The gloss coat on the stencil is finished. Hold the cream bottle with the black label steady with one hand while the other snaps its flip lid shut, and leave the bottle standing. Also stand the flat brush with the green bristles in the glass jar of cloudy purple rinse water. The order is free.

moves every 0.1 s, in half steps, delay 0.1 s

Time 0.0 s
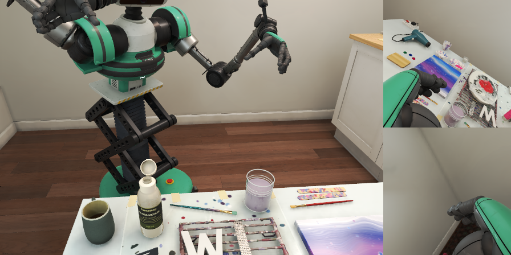C529 R431526416526540412406489468096t515488623i521606624m504606625r487607622l472604602e361506480 L557566468441547435426498567096t515512623i521394624m504394625r487393622l472396602e531607560

hold
R501506498 L500506500
R502520497e503522492 L501522498e507520504
R504536498502500501500e502546489 L504540498502500501500e516540505
R505550496e502562489 L504556498e517556506
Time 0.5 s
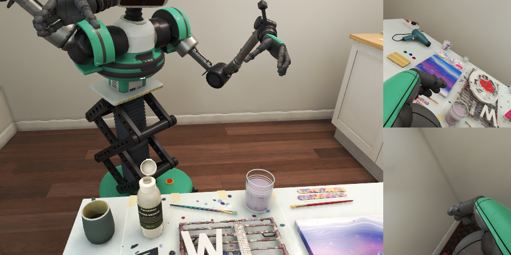C529 R431529416525540412406489468096t515488623i521606624m504606625r487607622l472604602e361507479 L557569468441547435426498567096t515512623i521394624m504394625r487393622l472396602e532608560

R505554496e502562489 L502556497e515558507
R501550498e501562491 L501550498e514556504
R499540502e500562493 L499540502e517552499
R499538502e499564494 L499536502e519550500
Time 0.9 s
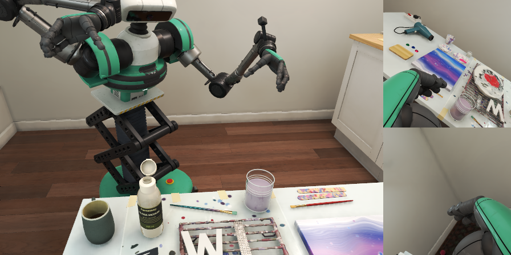C529 R432541415525540412406489468096t515488623i521606624m504606625r487607622l472604602e362520476 L558581468440547435425497567096t515512623i521394624m504394625r487393622l472396602e535620561

R499538502e499566494 L499538502e520550498
R499540502e497568493 L499538502e522550499
R496536502e497570493 L497534501e523548501
R495524504e497570498 L496520502e528540497
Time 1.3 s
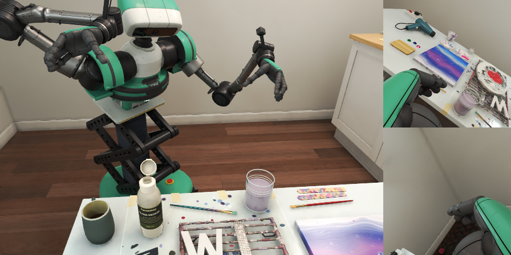C529 R432549415525541412406489467096t515488623i521606624m504606625r487607622l472604602e361534475 L558590468440548435425497567096t515512623i521394624m504394625r487393622l472396602e539631562

R494506506498500499500e496550500 L495502504498500499500e525522497
L498494503
R496496502
hold
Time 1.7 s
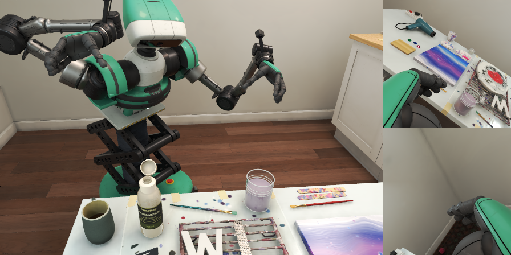C529 R431551416526540412406489467096t515488623i521606624m504606625r487607622l472604602e361545475 L557590468441547435425498566096t515512623i521394624m504394625r487393622l472396602e544637561

hold
hold
Ri499500500m500496500 L500502500
Ri497500500m500476497r500484501l500495502
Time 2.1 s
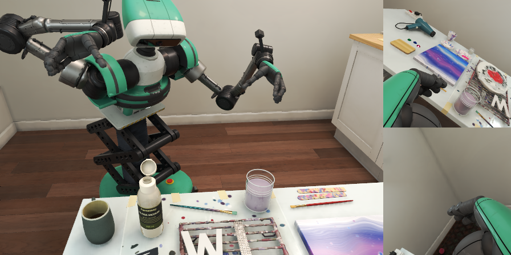C529 R431551416526540412406489468096t515488623i521606624m504606625r487607622l472604602e361545475 L557591468441547435425498567096t515512623i521394624m504394625r487393622l472396602e543636561

Ri496500500m501449480r500456492l502471507
Ri495500500m502445456r502438465l506442491 L500500500
Rm502466457r503452448l507442463
Rm501488473r502479458l505467455
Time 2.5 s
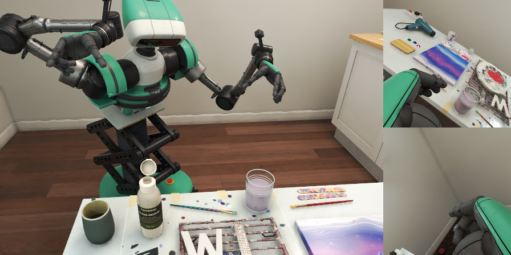C529 R431551416526540412406489468074t515488623i516605624m505549594r488549601l475557603e361545475 L557591468441547435425498566096t515512623i521394624m504394625r487393622l472396602e543636561

Rl501493467
Rm500499495r500500495l500500489
Rr500500498l501500498
Rr500500498l501500498
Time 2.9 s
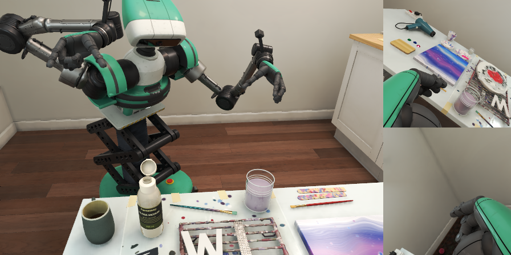C529 R431551416526540412406489468072t515488623i515605624m506544576r490540570l479538562e361545475 L557591468441547435425498567096t515512623i521394624m504394625r487393622l472396602e543636561

R511494498502498501500t500505502i500490502r500501497l500501497
R533482493506490506500t500510501i500484500
R552478488511482509500t500511501i500484497l500500499
R561488486515476514500t500511500i500488490
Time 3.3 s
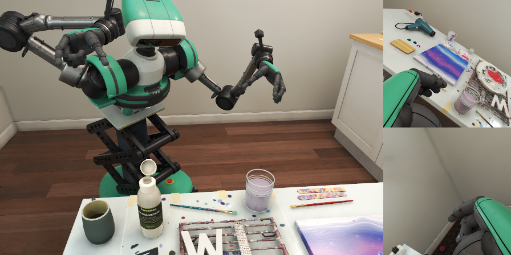C529 R438548415530545416409487461055t515497624i515589624m506544575r490540567l479539559e364541473 L557591468441547435425498566096t515512623i521394624m504394625r487393622l472396602e543636561

R561502489516474515500t500510495i501489483
R557516491516472515500t500512489i501489487
R556524493516472515500t500512483i501490492
R555530492518472516500t500510487i501490499
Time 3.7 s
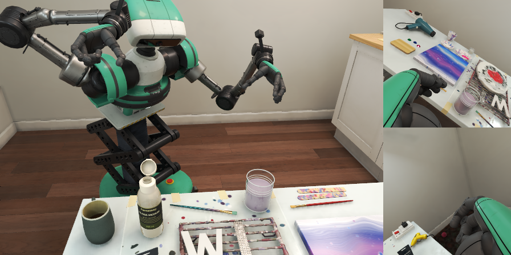C529 R449551413538557427418483445035t516510617i516576608m506544575r490540567l479539560e368539469 L557591468441547435425498566096t515512623i521394624m504394625r487393622l472396602e543636561

R553536491519470515500t501511492i501495500
R552542493518470513500t501510497i500495500
R552546493516472515500t501504499i500497500
R553550491518472516500t500501500i500498500
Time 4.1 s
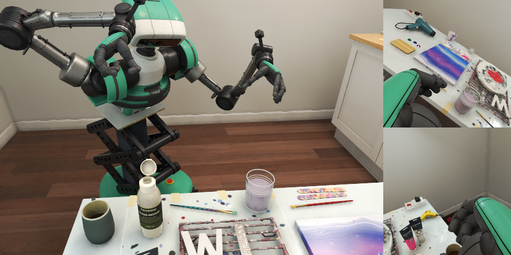C529 R461559412544570444434483427018t517523606i517569608m506544575r490540567l479539560e372538463 L557591468441547435425498566096t515512623i521394624m504394625r487393622l472396602e543636561

R552558488518472516500
R552564488518472513500t500503500
R553570486518472513500t500501499i500498499
R555578485516472515500t501506498i501493497m500500498r500500498l500500499
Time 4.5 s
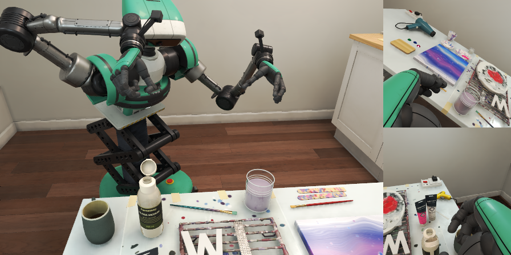C529 R472573411544582463452487413016t517524607i517567608m506544574r490540567l479539560e378538455 L557591468441547435425498566096t515512623i521394624m504394625r487393622l472396602e543636561

R553586484516474515500t500501500i500499500m500500499r500500499l501500500
R549590482516476512500t501505499i501496499m500500499r500500498l500500499
R546592479514478511500t500500501i499504501m500500501r500500501l500500501
R543594477511482509500
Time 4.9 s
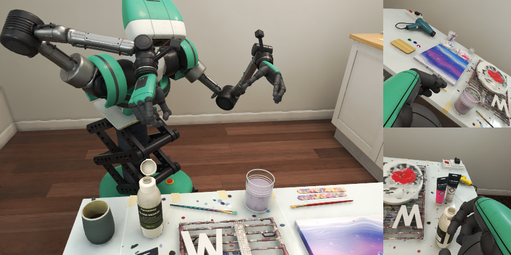C529 R484591408540590482470494405010t517528605i518564607m506544573r490540565l479539559e386539447 L557591468441547435425498566096t515512623i521394624m504394625r487393622l472396602e543636561

R538596477509484508500i499503501
R536598477507488507500e547524456
R530598474505492503500e544538450
R527600472502496501500e545536455
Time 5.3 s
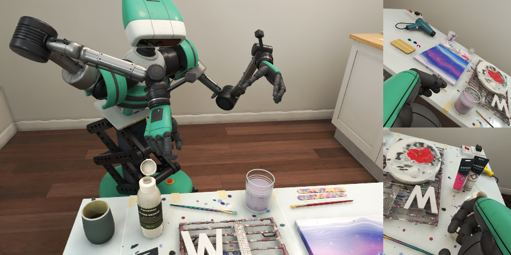C529 R492612404535593492480499402013t517527606i517567608m506543574r490540566l478539560e397542439 L557591469441547435425498566096t515512623i521394624m504394625r487393622l472396602e543637561

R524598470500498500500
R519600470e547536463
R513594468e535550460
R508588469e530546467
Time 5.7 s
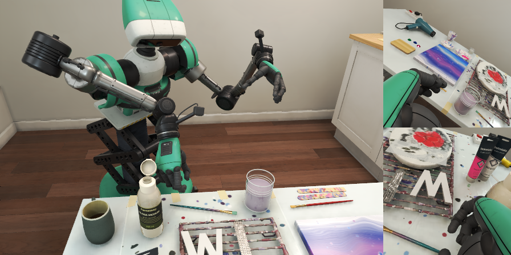C529 R497633397535594494482500402013t517527606i517567608m506543574r490540566l478539560e407549430 L557591469441547435425498566096t515512623i521394624m504394625r487393622l472396602e543636561

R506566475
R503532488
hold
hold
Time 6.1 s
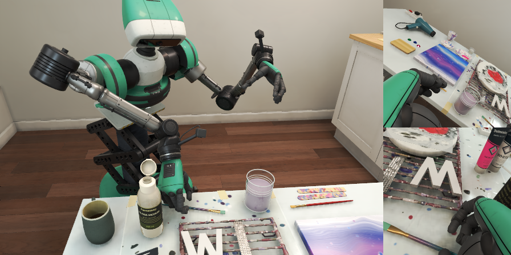C529 R498645393535593494482500402013t517527606i517567608m506543574r490540566l478539560e413556425 L557591468441547435425498566096t515512623i521394624m504394625r487393622l472396602e543636561

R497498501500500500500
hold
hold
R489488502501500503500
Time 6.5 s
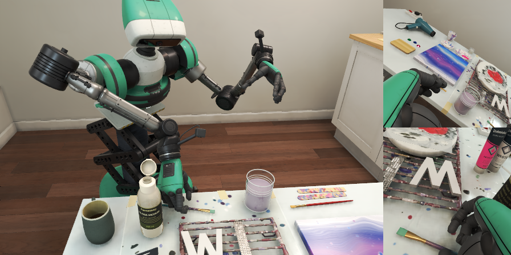C529 R498644393535593494482500402013t517527606i517567608m506543574r490540566l478539560e413556425 L557591468441547435425498567096t515512623i521394624m504394625r487393622l472396602e543636561

R473478505501500506500
R455482507501500510500
R444496510503500514500
R452510508502502511500
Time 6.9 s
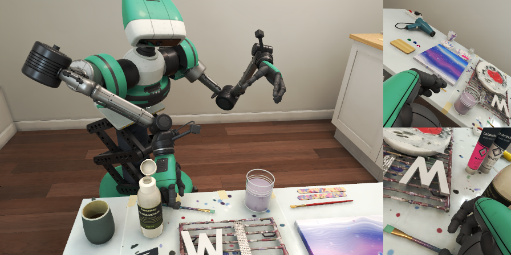C529 R491641394530595494482500402013t517527606i517567608m506543574r490540566l478539560e408555426 L557591468441547435425498567096t515512623i521394624m504394625r487393622l472396602e543636561

R469518504502502508500
R485514502
hold
hold
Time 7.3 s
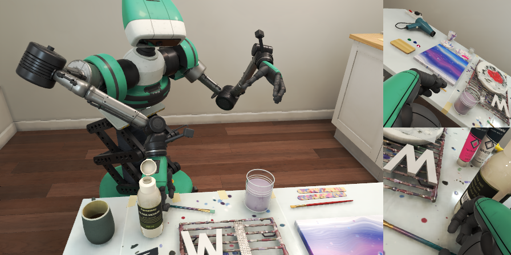C529 R485644395526597495481500402013t517527606i517567608m506543574r490540566l478539560e404555427 L557591468441547435425498567096t515512623i521394624m504394625r487393622l472396602e543637561

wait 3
R498504499
R497508501500498500500
R497512501
R498512499
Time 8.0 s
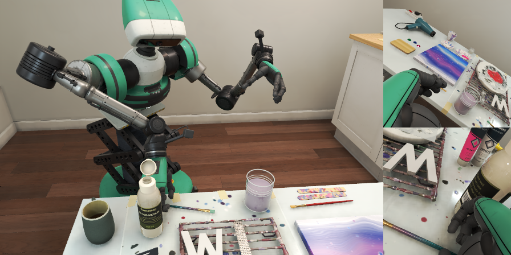C529 R485645395525597495482500402013t517527606i517567608m506543574r490540566l478539560e404555427 L557591468441547435425498567096t515512623i521394624m504394625r487393622l472396602e543636561

R498510499
R498510499
R497512501
R498512499
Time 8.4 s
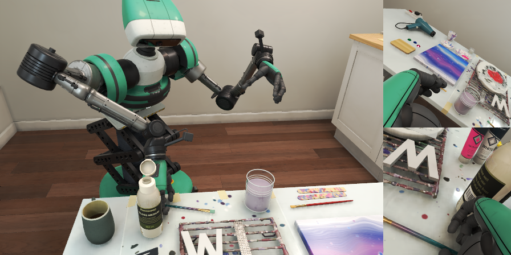C529 R485648395525597495482500402013t517527606i517567608m506543574r490540566l478539560e404556426 L557591468441547435425498567096t515512623i521394624m504394625r487393622l472396602e543636561

R500510500
R500510500
R499510502
R500498500
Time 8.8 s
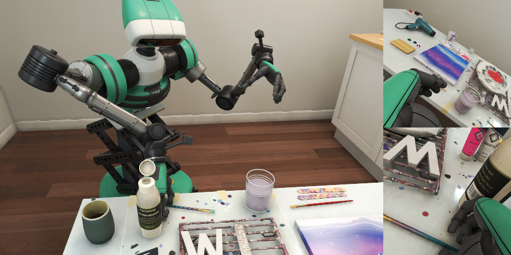C529 R484650395526597495482500402013t517527606i517567608m506543574r490540566l478539560e405557425 L557591468441547435425498567096t515512623i521394624m504394625r487393622l472396602e543636561

R500498500t500499501
hold
hold
hold
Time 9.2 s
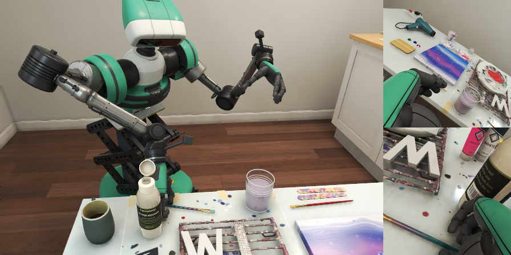C529 R484650395526597495482500402013t517527606i517567608m506543574r490540566l478539560e405557426 L557591468441547435425498567096t515512623i521394624m504394625r487393622l472396602e543636561

hold
Rt500504500i500496500
Rt501505500i501495500
Ri501495500
Rt500503500i501495500
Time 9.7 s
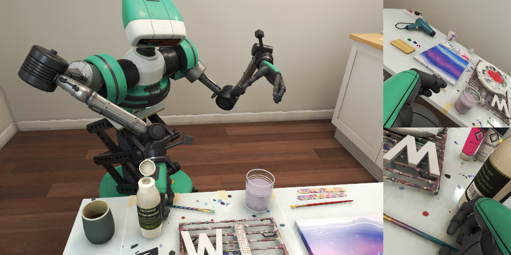C529 R484650395526597495482500402008t518530606i518563608m506543574r490540566l478539560e405557426 L557591468441547435425498567096t515512623i521394624m504394625r487393622l472396602e543636561

Ri501495500
Ri500495500
Rt500502500i500495500
Rt500503500i500495500
